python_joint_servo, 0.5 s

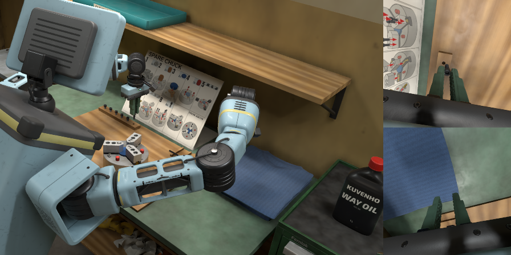R joints 138 43 -96 73 -80 100 -59, 601 -337 161, 0 -1 -100, -100 3 0, 22. L joints 128 23 -90 65 95 -95 -48, 636 171 93, 0 0 -100, -100 1 0, 12. Torso joints 353. Base. Camera -377 -901 893, 69 52 -50, 65 -75 11
right.servo_j([2.417, 0.758, -1.669, 1.270, -1.395, 1.751, -1.022])
right.gripper.move(0.022)
left.servo_j([2.234, 0.403, -1.579, 1.139, 1.657, -1.652, -0.839])
left.gripper.move(0.012)
torso.move(0.353)
base.move(0.000, 0.000, 0.000)

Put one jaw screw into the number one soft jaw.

right.servo_j([2.428, 0.757, -1.668, 1.268, -1.392, 1.758, -1.023])
left.servo_j([2.339, 0.355, -1.533, 1.433, 1.770, -1.709, -0.564])
left.gripper.move(0.000)
torso.move(0.349)
